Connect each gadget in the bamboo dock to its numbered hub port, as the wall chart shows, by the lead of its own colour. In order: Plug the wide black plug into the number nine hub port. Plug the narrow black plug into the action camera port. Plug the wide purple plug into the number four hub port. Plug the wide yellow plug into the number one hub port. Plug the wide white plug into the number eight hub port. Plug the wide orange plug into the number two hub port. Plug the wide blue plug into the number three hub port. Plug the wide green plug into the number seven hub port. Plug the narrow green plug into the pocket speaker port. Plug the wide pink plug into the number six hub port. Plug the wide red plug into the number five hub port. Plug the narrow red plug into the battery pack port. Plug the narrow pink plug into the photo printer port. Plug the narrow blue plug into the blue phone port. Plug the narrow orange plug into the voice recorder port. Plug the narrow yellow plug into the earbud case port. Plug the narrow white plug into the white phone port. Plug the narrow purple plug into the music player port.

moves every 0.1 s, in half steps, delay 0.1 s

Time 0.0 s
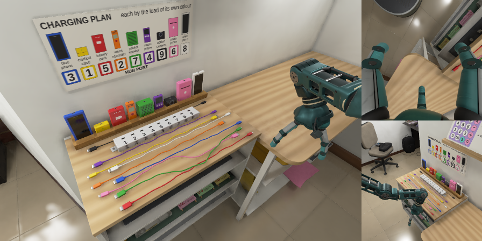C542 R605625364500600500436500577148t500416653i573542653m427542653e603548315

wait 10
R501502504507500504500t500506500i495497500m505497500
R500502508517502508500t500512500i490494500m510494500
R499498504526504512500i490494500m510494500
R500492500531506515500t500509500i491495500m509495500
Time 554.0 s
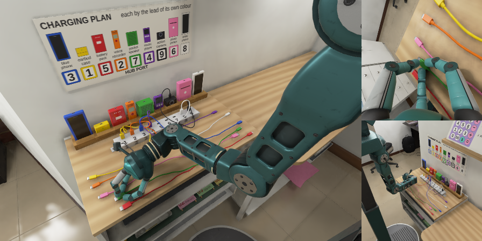C542 R459645324449577461561564547013t500487650i514508651m487508652e546593312

hold
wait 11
R500484500
R498464500501500504500
R499442504506500507500
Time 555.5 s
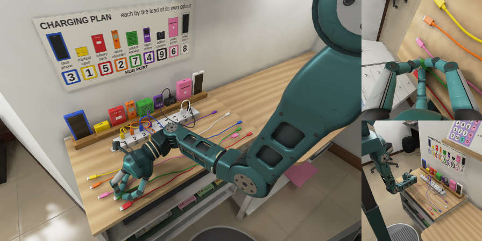C542 R459642324449577462561564547012t500488649i514508651m487508652e546593312

R501426510509498512500
R498412525515498517500
R497406544522500521500
R495424569525502527500
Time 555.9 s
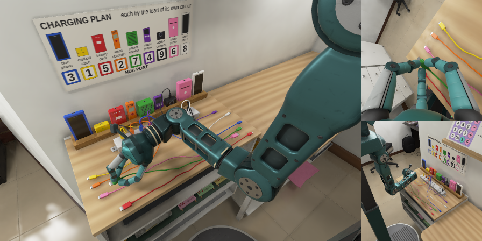C542 R459623330439574470552565555012t500488649i514508651m487508652e549593310

R490450591529502532500
R487488602531500531500
R486522605531498531500
R487550594528498530500
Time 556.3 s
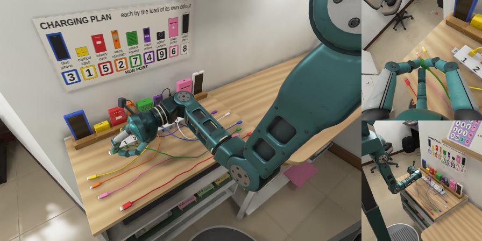C542 R456618349425564484539562568012t500488649i514508651m487508652e546593315

R489568577525500527500
R491570552520502520500
R492562533516502513500
R494548518510500508500
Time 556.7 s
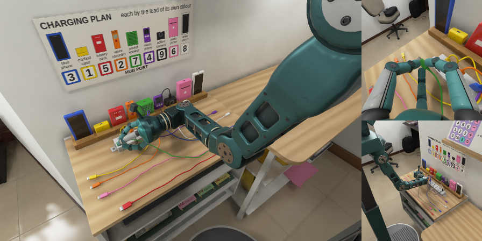C542 R454631364414551493528557577012t500488649i514508651m487508652e540590327

R496534509507500502500
R497522505
R495514505502500500500
R497508505500500500500
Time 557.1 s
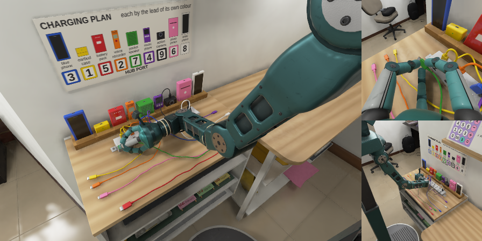C542 R452638367413549496526554580012t500488649i514508651m487508652e536587333

R499504504
hold
R498500500
hold
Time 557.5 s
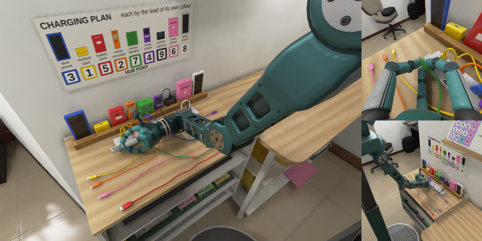C542 R452638367413549496526554580012t500488649i514508651m487508652e536587335

hold
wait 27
R499502502
R497504505
R497504505
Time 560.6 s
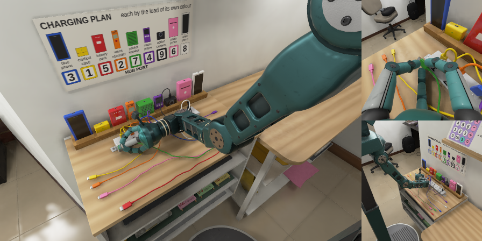C542 R452639367413549496526554580012t500488649i514508651m487508652e536586335

R497506505
R497506505
R497506505
hold
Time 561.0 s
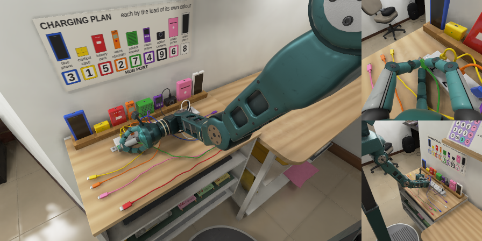C542 R451639368413549495526554580012t500488649i514508651m487508651e534585337

hold
hold
R497506505t500499501i494497498m505497498
Rt500498501i496498498m504498498
R497506505t500498501i497498499m503498499
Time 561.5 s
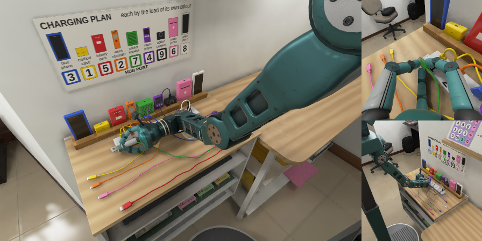C542 R451639368413549495526554580012t500488650i514508651m487508651e534585338

R498506507t500498501m502499499
Rt500498501i497498499
R497504505i498499499
Rm502499499
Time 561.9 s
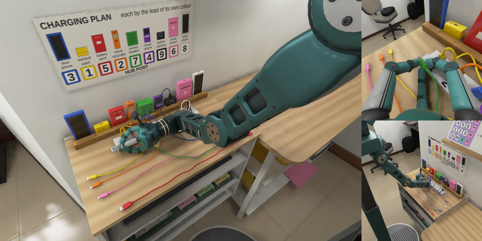C542 R451640369413549495526554580015t500486651i515509652m487508651e533584339

Rt500499500
hold
hold
Ri498499500m501499500
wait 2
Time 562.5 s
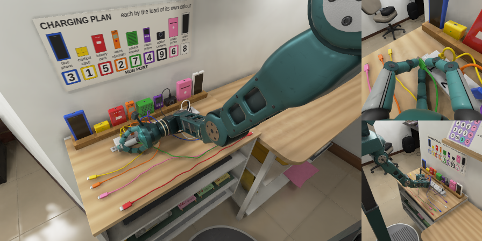C542 R451640369413549496526554580016t500484651i515509652m486508652e533584339

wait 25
Ri498499499m503498499
Rt500507497i489493494m512493494
Rt500516491i478487485m523487485
Rt500523486i469482476m531482475
Rt500517489
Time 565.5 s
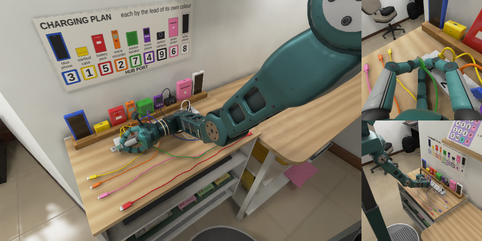C542 R451641369413549496526554580008t500494646i514508651m487507651e533584339

Rt500511494i470483476
Rt500509495i470483476m531483475
Ri469483476
Rt500508495i469483475
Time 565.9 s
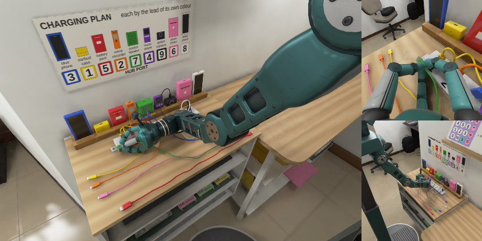C542 R451640369413549495526554580005t500497645i513508651m488507651e533584339

R500500500
R501498498i469484475m531483474
R503496495i469484475m532483474
R503492495t500507496i469484475m532484474
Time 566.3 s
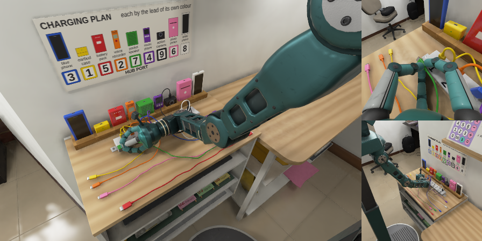C542 R451640368413549496526554580005t500497645i513508651m488507651e534585337

R505492495i468484475m532484474
R504492493i468484475m532484474
Ri468485475m532484474
Ri468485475m532484474
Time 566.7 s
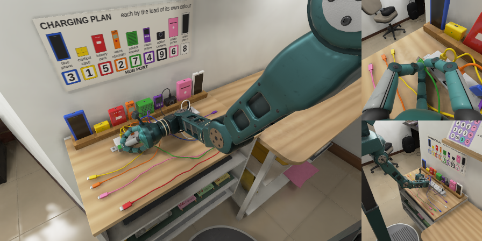C542 R452638367413549496527554580005t500497645i513508651m488507651e535586335

R500500500i468485475m532484474
Rt500506497i468485475m533485474
Ri468485475m533485474
Ri467485475m533485474
Ri467486475m533485474
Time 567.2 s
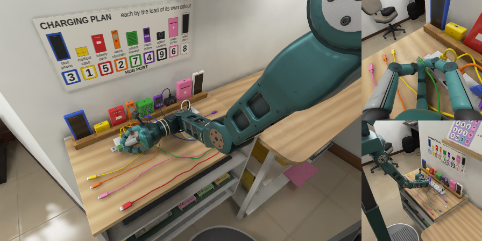C542 R452638367413549496526554580005t500497645i513508651m488507651e536586335

Ri467486474m533485473
Ri467486474m533485473
R504486499506496499500i467486474m534485473
R510470498512492497500t500505497i467486474m534485473
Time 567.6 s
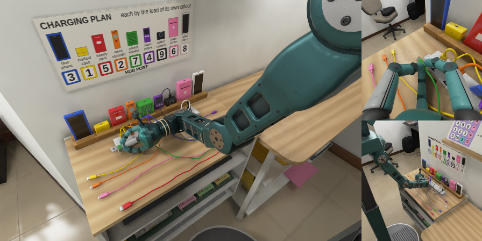C542 R452638367413549496526554580005t500497645i513508651m488507651e536586335

R521454501521488493500i466486474m534485473
R533442506529486491500i466486474m534485473
R548440519540488486500i466486473m534486472
R564446531549490481500t500505498i466486473m534486472
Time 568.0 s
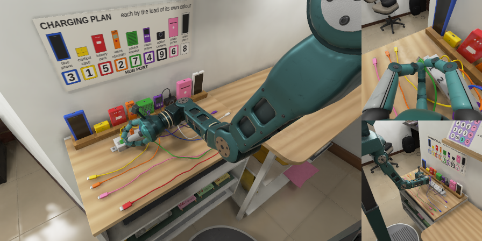C542 R456629368416554496522540589005t500497645i513507651m488507651e540589329

R573458543553494480500t500504498i466486473m534486472
R577470551555498480500i466486473m534486473
R578482554554498478500i466487474m534486473
R576492557554498476500i466487474m534486473
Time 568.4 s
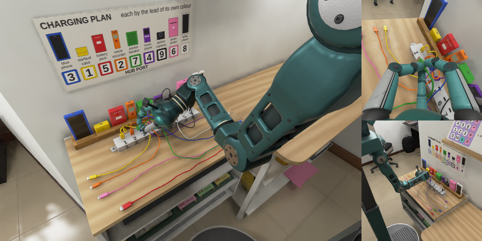C542 R472620377424564516521500598005t500496646i513507651m488507651e545591325

R573500558553496474500t500504498i466487473m534486472
R573508558552494470500t500512492i469482476m531482476
R566514555549490467500
R557518554544484464500
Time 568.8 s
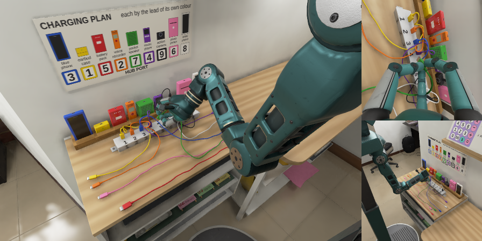C542 R489620390436566540514459590005t500497646i513508651m488507651e548592322

R546524552537480460500
R536526551532476455500
R518526547524474455500
R500526541514476459500
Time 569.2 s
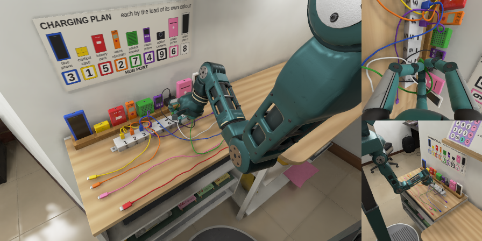C542 R500625401450570551486435574005t500497645i513508651m488507651e547591325

R489522536508482465500
R483520531503486470500
R484514525499492480500
R490508517499496488500
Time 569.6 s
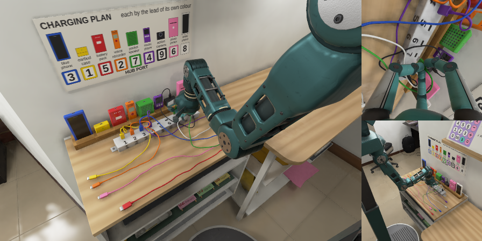C542 R499630410462578550458437565005t500497645i513508651m488507651e540588333

R496504507499498494500
R499502502
hold
hold
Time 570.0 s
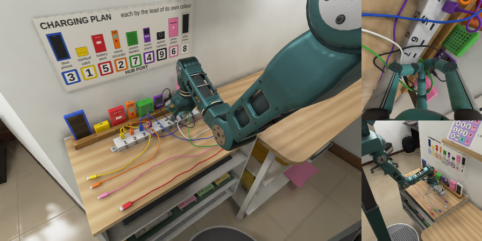C542 R498631412465581548453441565005t500497645i513508651m488507651e538586337

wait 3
R501504498499500496500
R501508498497500495500
R500510500
R499508502
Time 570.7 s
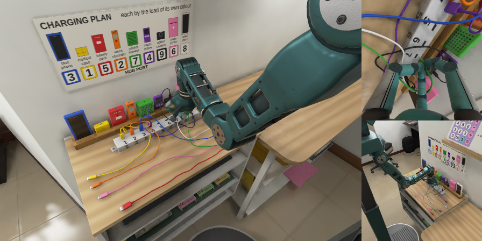C542 R498632412467582547452442566005t500497645i513508651m488507651e537586337

R500508500
R500506500
R500508500
R500506500
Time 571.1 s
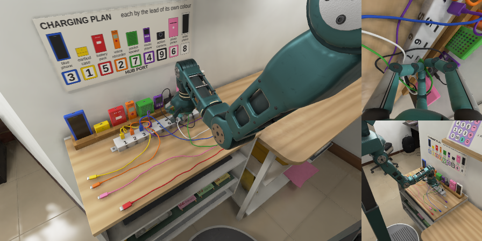C542 R498634412467582547452443566005t500497645i513508651m488507651e537586338

R500506500
hold
R500504500
R500504500
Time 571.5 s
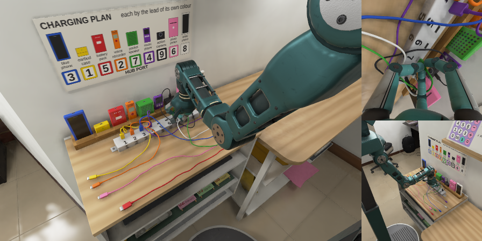C542 R498635412467582547452443566005t500497645i513508651m488507651e537586338

hold
hold
R501510498
R501514498
R501518498
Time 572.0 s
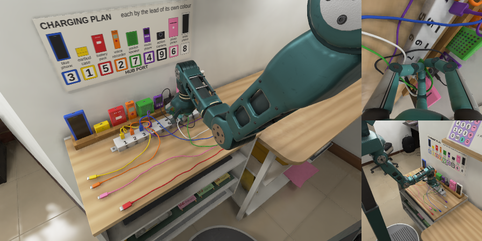C542 R498635412467582547452442566004t500498645i513507651m488507651e537586337

R501520498
R501520498t500508495
R500520498t500506496m531482475
R500518498t500505498
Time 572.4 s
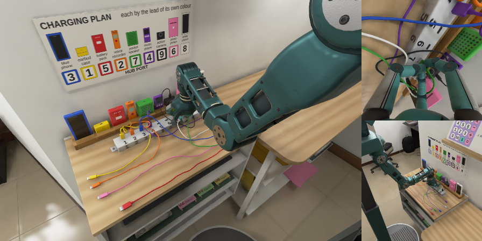C542 R499636412466581548452442566005t500503642i513507651m488507651e538586337

R501518496t500505497
hold
Rm532482475
Rt500504498
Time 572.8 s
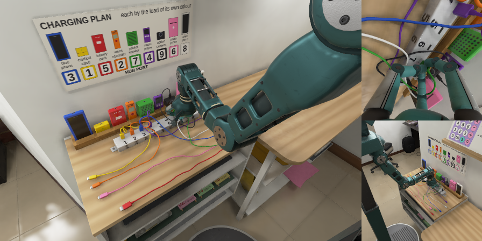C542 R499637411466581548452441565006t500504641i513508651m488507651e538586336

hold
hold
R500516498
hold
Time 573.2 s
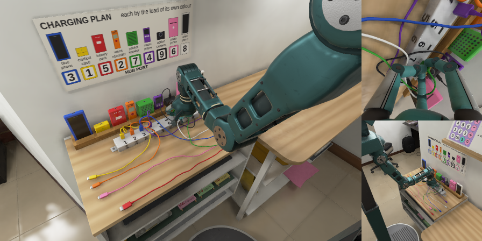C542 R499637411466581548452441565006t500504642i513508651m488507651e538586336

hold
hold
R497516497
hold
R497516497
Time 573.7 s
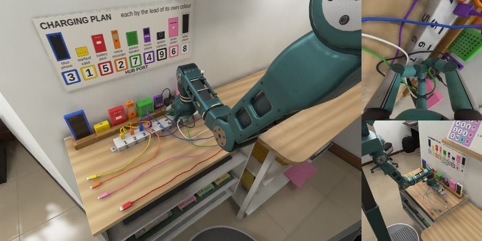C542 R499637411466581548452441565006t500504641i513508651m488507651e538586336

hold
hold
hold
R496516499
R496516501
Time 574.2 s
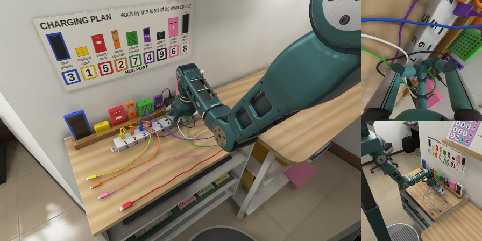C542 R499637411466581548452441565006t500504641i513508651m488507651e538586336

R498516500
R500516500
hold
R502516500t500504498i468482476
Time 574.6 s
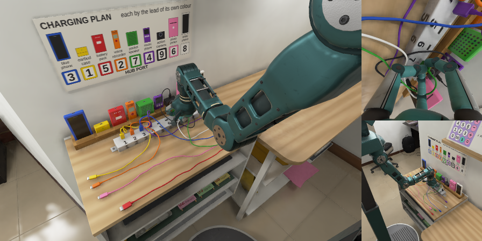C542 R499637412466581548452441565006t500504641i513508651m488507651e538586337

R503516497
hold
hold
hold
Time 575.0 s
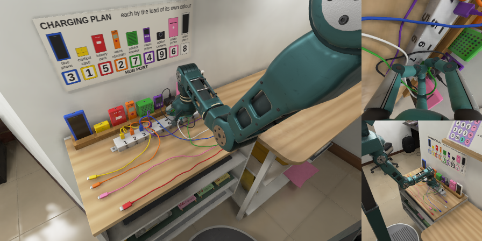C542 R499637412466581548452441565006t500505641i513508651m488507651e538586337

R499516496m532481475
R499516494
R499516494
R499518494
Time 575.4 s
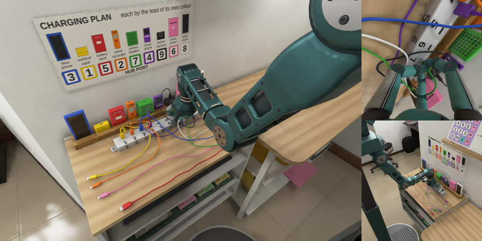C542 R499637411466581548452441565006t500505641i513508651m488507651e538586336

R497518495
R495518497
hold
hold
